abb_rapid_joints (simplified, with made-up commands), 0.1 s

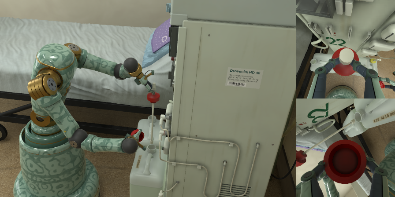R joints 43 4 11 78 68 -107 128, 480 -88 453, 0 91 -41, -48 -36 -80, 51, tips 0 -32 96, 0 30 97. L joints 80 18 -48 106 29 -113 148, 529 61 616, 60 10 -79, 13 -99 -2, 9, tips 0 10 96, 0 -10 96. Torso joints 103. Camera 701 -1324 1441, -12 84 -53, 99 15 3
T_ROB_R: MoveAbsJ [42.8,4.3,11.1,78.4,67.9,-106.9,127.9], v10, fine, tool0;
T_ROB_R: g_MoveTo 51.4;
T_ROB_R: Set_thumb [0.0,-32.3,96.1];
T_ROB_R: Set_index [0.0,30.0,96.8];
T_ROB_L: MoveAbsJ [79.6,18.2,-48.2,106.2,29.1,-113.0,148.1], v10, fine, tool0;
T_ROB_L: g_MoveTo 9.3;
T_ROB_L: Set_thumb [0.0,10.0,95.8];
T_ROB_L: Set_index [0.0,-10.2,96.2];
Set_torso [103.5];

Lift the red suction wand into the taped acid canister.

T_ROB_R: MoveAbsJ [42.3,5.7,11.1,76.1,75.5,-106.5,133.1], v100, fine, tool0;
T_ROB_R: g_MoveTo 36.5;
T_ROB_R: Set_thumb [0.0,-14.2,93.3];
T_ROB_R: Set_index [0.0,4.0,90.8];
T_ROB_L: MoveAbsJ [74.3,18.7,-51.4,105.9,25.3,-106.9,149.4], v300, fine, tool0;
T_ROB_L: g_MoveTo 0.0;
T_ROB_L: Set_thumb [0.0,-3.8,88.3];
T_ROB_L: Set_index [0.0,10.1,84.8];
